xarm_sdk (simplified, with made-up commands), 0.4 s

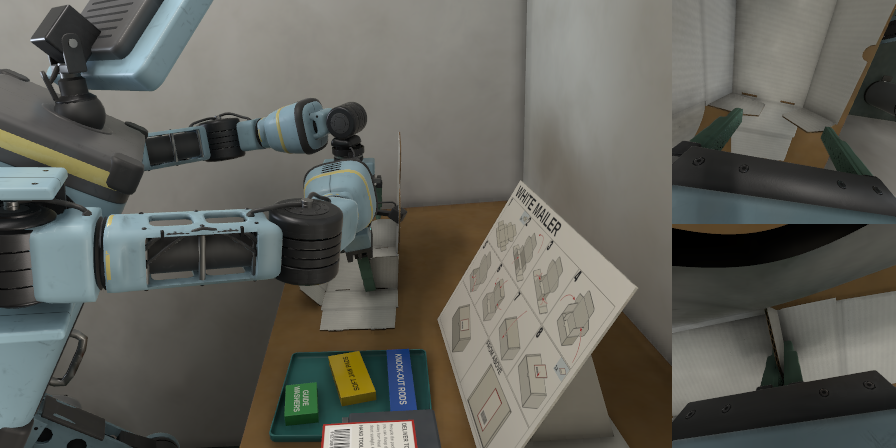R 573 27 16, 14 -5 -99, -34 -94 0, 3. L 610 242 87, -3 3 -100, -93 37 4, 110. Base. Camera 270 -930 497, 24 91 -33, 96 -28 -9
right.set_servo_cartesian([572.8, 26.7, 16.2, 180.0, -8.5, -19.8])
right.set_gripper_position(22)
left.set_servo_cartesian([609.9, 242.3, 87.4, 177.8, 0.7, -111.7])
left.set_gripper_position(850)
base.move(0.0, 0.0, 0.0)

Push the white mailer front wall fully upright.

right.set_servo_cartesian([573.5, 26.1, 0.3, 179.4, -8.1, -19.3])
right.set_gripper_position(32)
left.set_servo_cartesian([622.1, 238.1, 73.2, 179.4, 0.4, -111.3])
left.set_gripper_position(762)
base.move(0.0, 0.1, 0.0)
